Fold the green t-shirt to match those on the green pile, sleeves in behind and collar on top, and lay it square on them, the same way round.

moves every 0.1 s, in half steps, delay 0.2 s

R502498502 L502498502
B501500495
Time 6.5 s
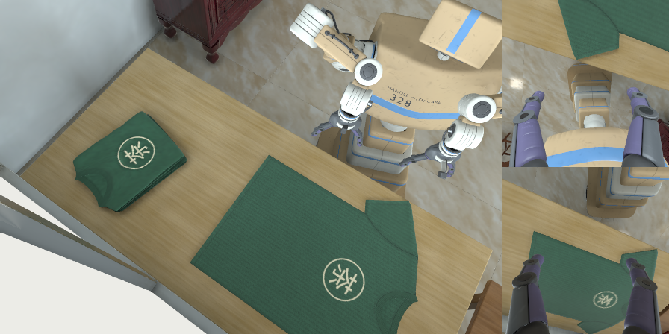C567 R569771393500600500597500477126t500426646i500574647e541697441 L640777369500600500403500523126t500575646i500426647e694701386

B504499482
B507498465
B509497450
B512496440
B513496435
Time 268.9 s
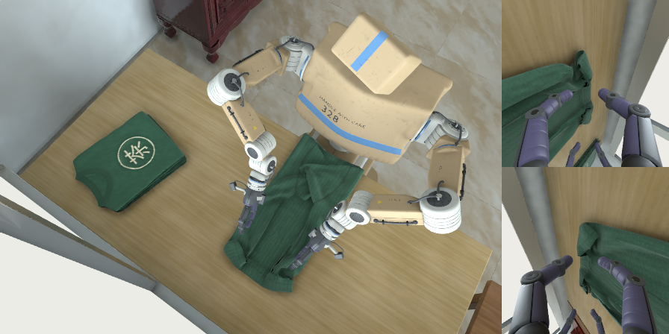C567 R495811329476565428538575555039t500472646i500528647e482734416 L537811301442566452463426444040t500529646i500472647e621730322

R504506496 L498504498
R504510492 L494510496
R502512488500500502500 L492512494
R500516484498500502500 L490514490498500502500
R501518480 L488516488e494534492
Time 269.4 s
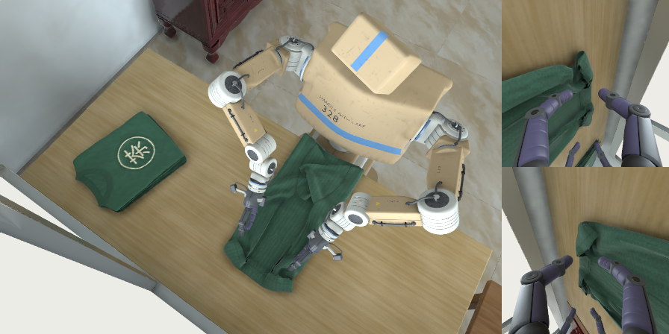C567 R496812327476565428538575555039t500472646i500528647e482735415 L536813299442565451463426444040t500529646i500472647e620732322

R501520478 L486514484498500502500e500542488
R497518476498500502500 L485514480498500502500
R493514476496500502500 L485512478496500502500
R491510478 L485508480
R487506478 L483504477
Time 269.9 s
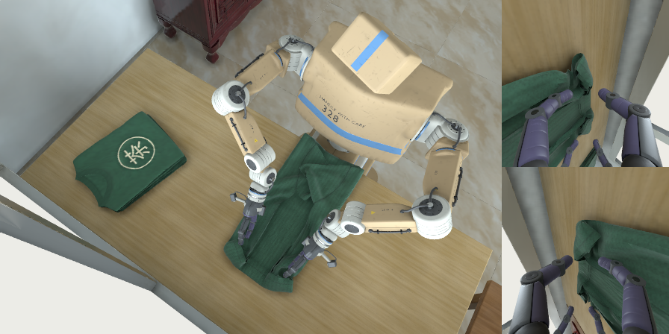C567 R495818321475564427537576554039t500472646i500528647e485740411 L532817295441564450464424446040t500529646i500472647e619739320

R485502476 L483502475
R483502473 L483500473
R481500473 L483498473
R481498473496500502500 L483498475498500504500
R481496473494500504500 L485496474494500506500
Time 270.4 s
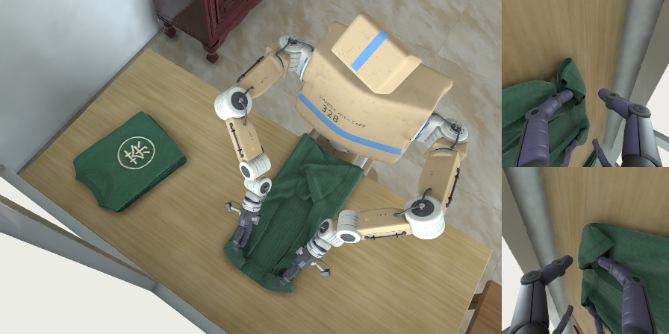C567 R490820313475563426537576553039t500472646i500528647e487744408 L527819287441563450464424446040t500529646i500472647e616743321

R481496475494500506500e504526494 L485494472492500506500e496532496
R479492477494500506500 L487492474492500504500
R479494477492500504500 L489494474492500506500
R479492475492500504500 L487494474492500506500
R479494475494500504500 L485494474
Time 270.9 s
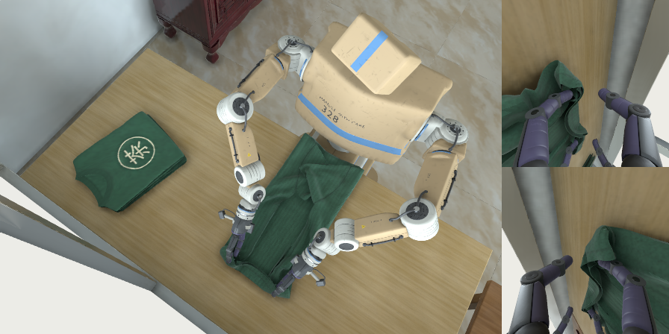C567 R485820306473559424534580549039t500472646i500528647e488749407 L522818280439558447467420450040t500529646i500472647e615748321

R481496475496500504500 L485496474498500502500
R481496475 L485498474498500502500
R481496475 L485498476
R483496477498500500500 L485500478
R485494482 L487500480
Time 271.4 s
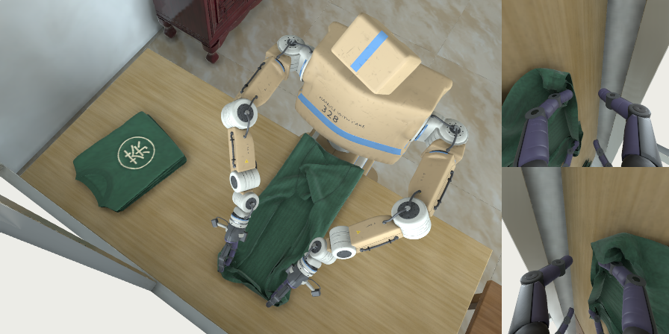C567 R479819298472555421532583547039t500472646i500528647e491753404 L518818272437555445469417453040t500529646i500472647e611752323

R486496486 L491500482
R490496488 L492500486
R494496490 L494498490
R496496496 L498498496
R498496500
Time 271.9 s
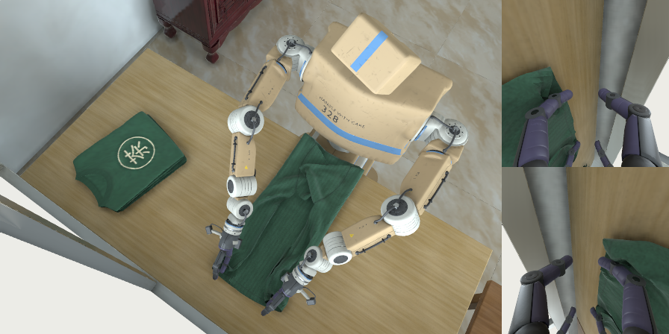C567 R475819293472555421532583546039t500472646i500528647e496757401 L514819266437555445469417453040t500529646i500472647e606757326

L502496502
hold
R502496506
hold
hold
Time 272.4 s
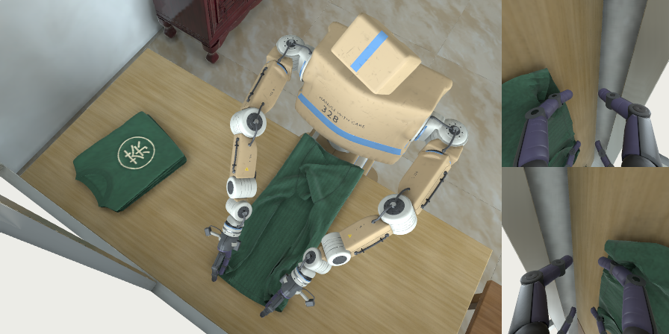C567 R474819292472555421532583546039t500472646i500528647e498759400 L513819265437555445469417453040t500529646i500472647e605758327

hold
hold
hold
R502496506 L506494504
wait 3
R498486510502500498500t500499500 L504488506502500500500
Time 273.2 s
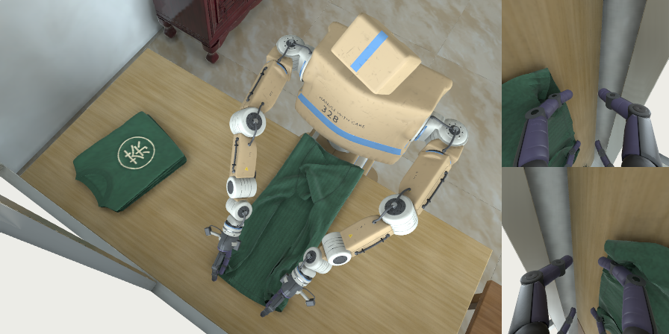C567 R474819292472555421532583546039t500472646i500528647e498759400 L514819265437555445469417453040t500529646i500472647e605758327

R498476516504498498500i500501500 L508476510504502498500t500501500i500499500
R497468524504498496500e474480513 L512466514506502496500
R499462530506498492500t500499500e472470515 L513460518510502494500t500501500
R501462532510498490500t500499500i500501500e480464515 L515462522514502494500i500499500
R505466532512498490500t500499500i500501500 L519466525514502492500t500501500i500499500
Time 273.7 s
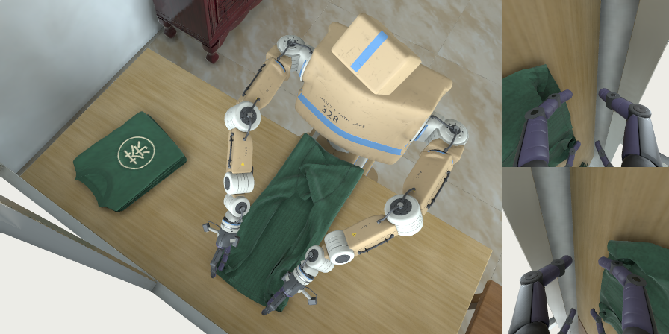C567 R473815295474557422534581548041t500471646i500529647e494755402 L515815267438558447467420451041t500529646i500472647e607753325

R509470530514496488500t500499500 L521470525516504492500
R511472532514496488500t500499500i500501500 L523472525516502492500t500501500i500499500
R515474534514498486500 L525474527516502492500
R517476537514498486500t500499500i500501500 L527476527516502490500t500501500i500499500
R519480537514498488500i500501500 L527480529516504490500i500499500
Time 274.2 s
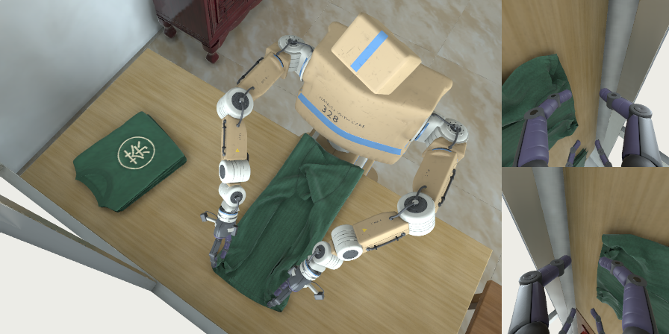C567 R475807303482568429540571558043t500470646i500530647e488744407 L520807273441568457461429441043t500530646i500471647e611743323

R519484537512498488500 L529486527514504492500
R517490529510498490500 L523492523512502494500
R511492520508498494500 L515494518510500496500
R508496512 L510496510
L506496504
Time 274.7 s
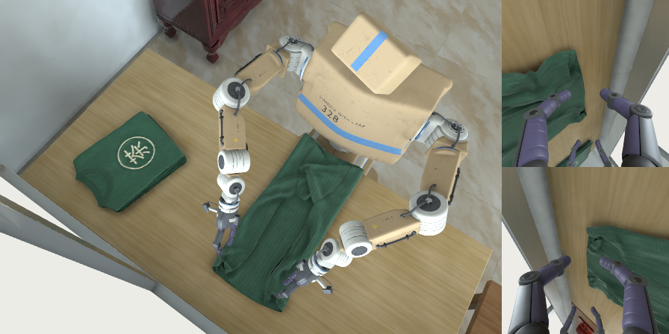C567 R480804311490577436546560566045t500469646i500530647e485738411 L526804280445577468455440433045t500531646i500470647e616737322

hold
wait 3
R502498502 L502498502
L500500502
R502498502
hold
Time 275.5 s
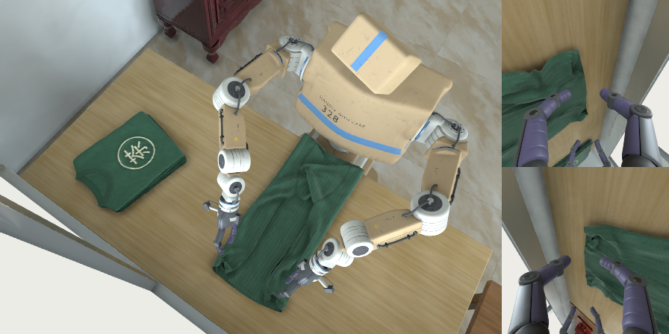C567 R480804312491578438546559567045t500469646i500530647e485737411 L527804280445578469455441432045t500531646i500470647e617737322

hold
R502498502500502498500 L502496504500498500500
R504498500498506496500t500499500 L500496504502496502500i500499500
R506498500498510494500 L498496506504492504500
R508496500498512494500 L498498506506488504500
R508496498496514492500 L498498506508486506500
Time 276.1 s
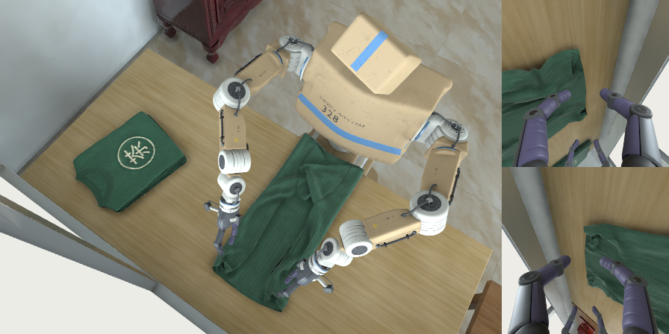C567 R481804312491577437549558565045t500469646i500530647e486738410 L526804280445577469457442431045t500531646i500469647e616737322

R510498498496516490500 L496498506508482506500
R510500496496520488500 L496500508510480508500
R510498494494522488500i500501500 L494498508510478508500t500501500
R512500494494524488500 L494500506510476510500
R512500496494524486500 L492500508510476510500
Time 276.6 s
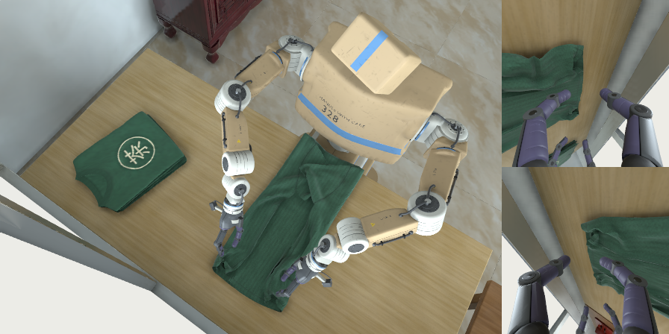C567 R482804310488576437564555554046t500468646i500530647e486739409 L525804282446577466472445421046t500531646i500469647e615738322

R510500494494524486500 L494502508512476510500
R508502494494524486500 L494502508512476510500
R510504496496524486500 L494502506512476510500
R510504494494524486500t500499500i500501500 L494502506512474510500i500499500
R508504494494526486500 L494504506512474510500
